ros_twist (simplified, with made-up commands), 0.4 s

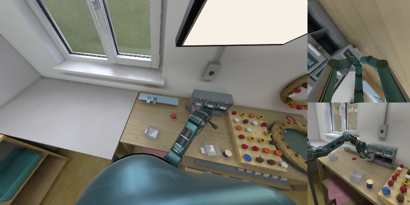R 375 -443 87, 48 -29 -83, 14 96 -25, 11, tips 0 -14 152, 11 7 152, -12 7 152. Base. Camera 101 -25 732, 59 -21 -78, -33 -94 0

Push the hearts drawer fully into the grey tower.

twist: {linear: {x: -0.003, y: -0.008, z: -0.029}, angular: {x: -0.04, y: 0.04, z: 0.08}}
gripper: {position: 0.011}
thumb: {thumb_x: 0.000, thumb_y: 0.000, thumb_z: 0.000}
index: {index_x: 0.002, index_y: 0.002, index_z: 0.000}
middle: {middle_x: 0.000, middle_y: 0.000, middle_z: 0.000}
cmd_vel: {linear: {x: 0.000, y: 0.000}, angular: {z: 0.000}}
